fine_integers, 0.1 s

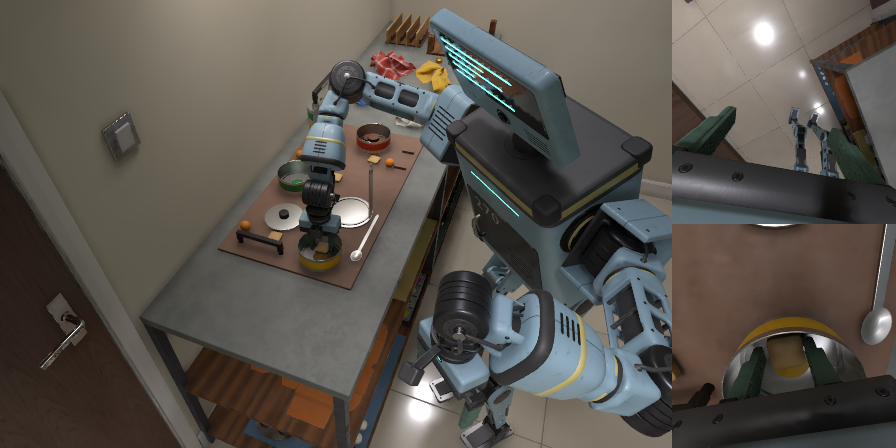R 453 -321 28, 0 0 -100, -76 65 0, 46. L 498 340 358, 0 0 -100, 0 -100 0, 110. Base. Camera 779 627 1077, -27 -67 -69, -91 40 -4
45291,-32067,2826,-13190,28510,-33,4604,49825,34011,35784,31379,7,-12,11000,0,0,0

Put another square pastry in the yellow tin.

45373,-32120,5939,-13182,28489,-40,4604,49805,34012,35806,31379,5,-8,11000,6,0,0
